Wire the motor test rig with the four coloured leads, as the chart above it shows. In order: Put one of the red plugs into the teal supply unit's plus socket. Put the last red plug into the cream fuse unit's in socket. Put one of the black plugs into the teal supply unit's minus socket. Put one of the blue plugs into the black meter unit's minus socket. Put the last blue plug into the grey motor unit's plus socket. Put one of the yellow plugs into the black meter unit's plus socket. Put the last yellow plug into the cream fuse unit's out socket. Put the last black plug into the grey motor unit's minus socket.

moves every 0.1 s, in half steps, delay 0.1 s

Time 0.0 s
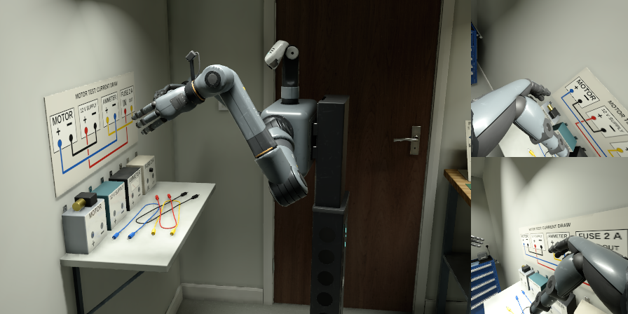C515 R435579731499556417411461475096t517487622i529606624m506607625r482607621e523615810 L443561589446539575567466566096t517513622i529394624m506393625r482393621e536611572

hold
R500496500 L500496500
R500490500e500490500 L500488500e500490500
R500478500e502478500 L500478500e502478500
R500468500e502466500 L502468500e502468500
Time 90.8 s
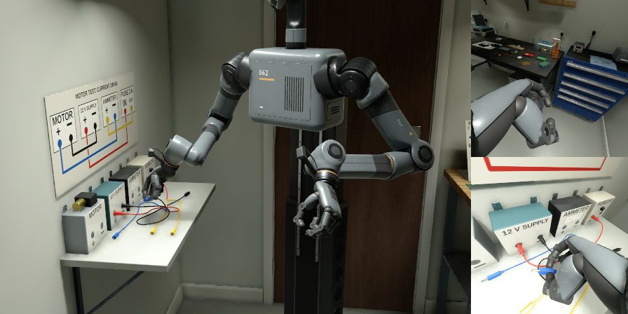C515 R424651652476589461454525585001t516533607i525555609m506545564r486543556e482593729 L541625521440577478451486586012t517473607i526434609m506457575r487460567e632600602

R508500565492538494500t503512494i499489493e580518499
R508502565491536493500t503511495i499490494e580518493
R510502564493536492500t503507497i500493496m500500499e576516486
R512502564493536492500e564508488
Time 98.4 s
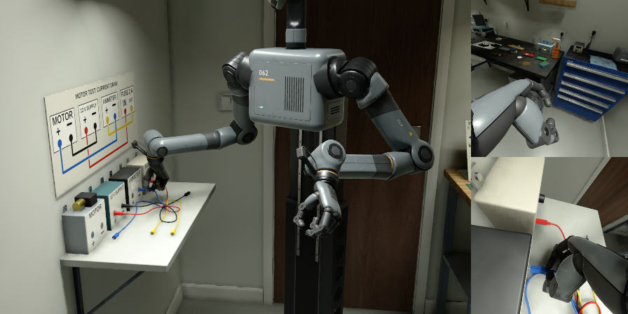C515 R413662706463589472548544576000t517536608i525554609m506544575r487540566e506604720 L541625521440577478451486586012t517473607i526434609m506457575r487460567e632600602

R487500498t504520489i499481485
R480498499i499481486m500500497r500500497
R476498498m500500497r500500497
R471498497m500500497r500500497
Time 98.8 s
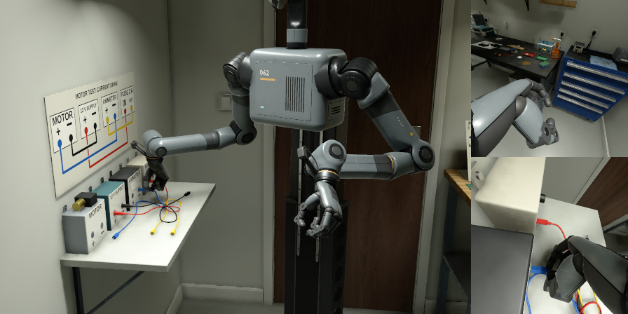C515 R412663706463589472548544576000t517538606i524552608m506544572r487540563e504604719 L542625521439576478451486586012t517473607i526434609m506457575r487460567e632600602

R473498497m500500497r500500497
R471496497m500500497r500500497e480498503
R469496496e479496506
R467498497m500500497r500501498e481498500
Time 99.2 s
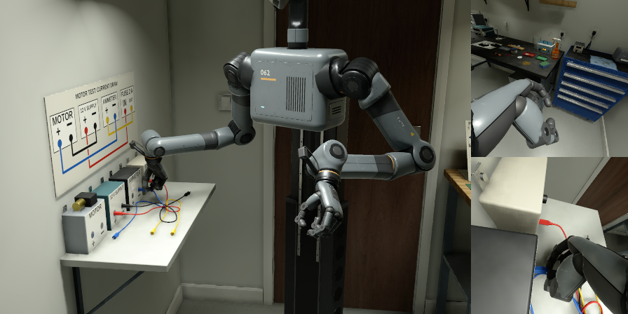C515 R411663706464589472549543576000t516538606i524552609m506544568r487540559e502604719 L542625521439576478451486586012t517473607i526434609m506457575r487460567e632600602

hold
hold
Rm500501498r500501499
hold
R469498496
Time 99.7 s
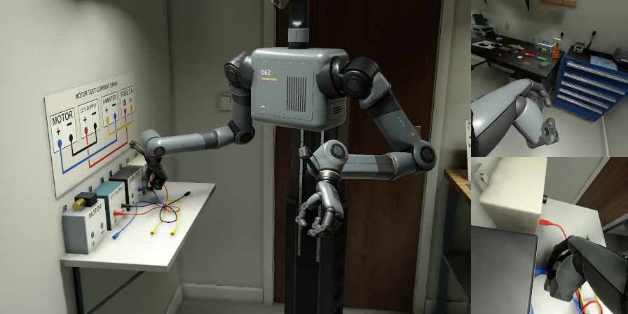C515 R411662706464589473549543576000t516539606i524553609m506544564r487542557e502604720 L543625521439576478451486586012t517473607i526434609m506457575r487460567e632600602

R476498498
R484500497
R491500499
R497500499
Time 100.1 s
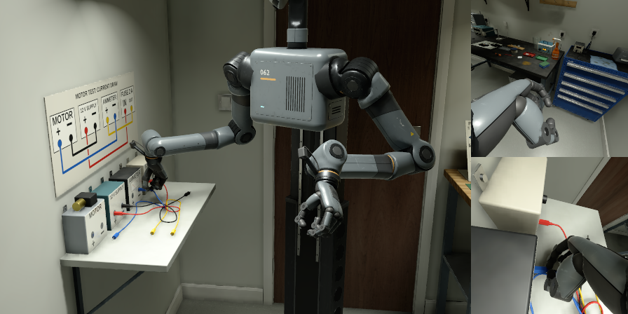C515 R411662706463589472549544576000t516538606i524552609m506545563r487542557e503604720 L542625521439576478451486586012t517473607i526434609m506457575r487460567e632600602

R501500497
R504500499 L497500499
hold
hold
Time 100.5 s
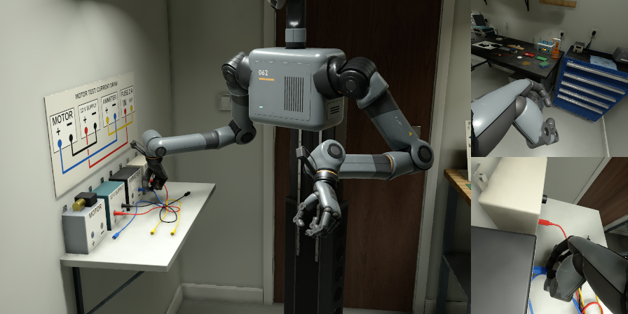C515 R411663707463589472548544576000t517538607i524552609m506545563r487542557e505604720 L541625521440577478451486586012t517473607i526434609m506457575r487460567e632600602

hold
R504500499t504516490i499483487m500500501r500501500
Rt502506496i500494494m500499505r500499504
R506498498t501494500i501508499m500499509r500500507
R508496497t501489501i502514500m500501508r500500507
R518486502t500488502i501515501m500501506r500500506
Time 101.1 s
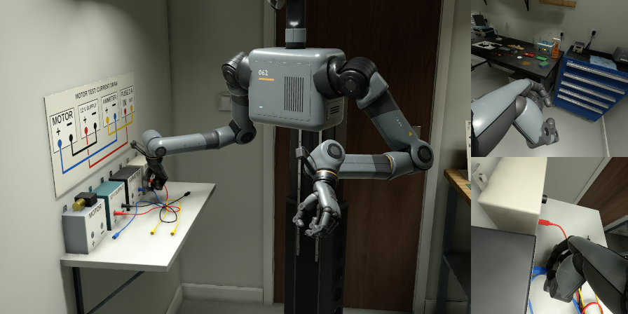C515 R412663707463589472548544576000t517537607i525553608m506544568r487541560e505604720 L541625521440577478451486586012t517473607i526434609m506457575r487460567e632600602

R530474506t500493501i501508501m500500504r500499504 L503500501
R540472505t500498500 L503500501
R541478502i500499500r500499501
R526488501
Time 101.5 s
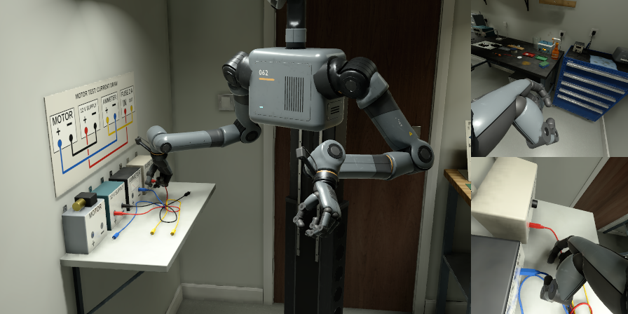C515 R417658707463589472548544576012t517526608i526566609m506544575r487541567e510602721 L541625521440577478451486586012t517473607i526434609m506457575r487460567e632600602

R508496499
hold
hold
hold
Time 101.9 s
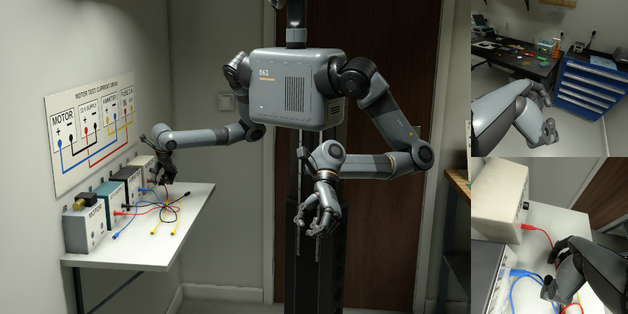C515 R421657707463589472548544576011t517527608i526566609m506544575r487540567e514602722 L542625521440577478451486586012t517473607i526434609m506457575r487460567e632600602

hold
hold
R505494477503494501500t500496500i500504500e498498505
R508490450504488501500e496500501
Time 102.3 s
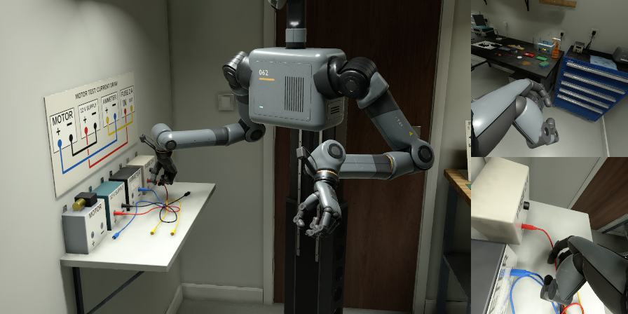C515 R421657707463589472548544576011t517527608i526566609m506544575r487540567e514602721 L542625521440577478451486586012t517473607i526434609m506457575r487460567e632600602

R507488423507484502500t500497500e489506493
R502486404508478504500e478512485
R494490394508476506500e464518481
R487494392510474505500e461528461
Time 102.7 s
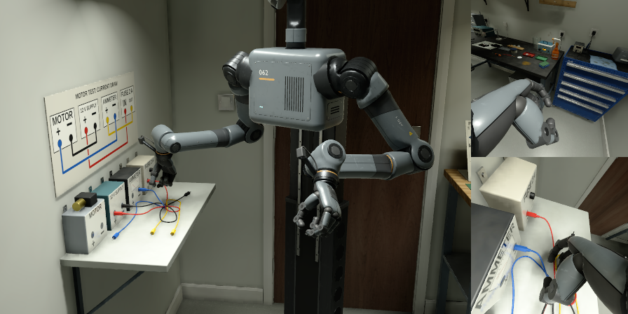C515 R422654692465589472537541583017t517523608i526569609m506544575r487540567e511603720 L541625521440577478451486586012t517473607i526434609m506457575r487460567e632600602

R481498394510474503500e463534439
R479500393508474504500e467534425
R478502391508474506500e461526433
R478500391510474505500
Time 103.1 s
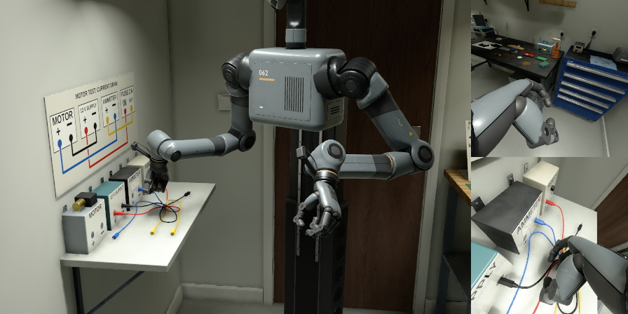C515 R419654669468590472519536591017t517523608i526569609m506544575r487540567e503609709 L541625521440577478451486586012t517473607i526434609m506457575r487460567e632600602

R477498394510474505500
R476500396508474504500e461512431
R474508397508476504500
R470516398508476506500
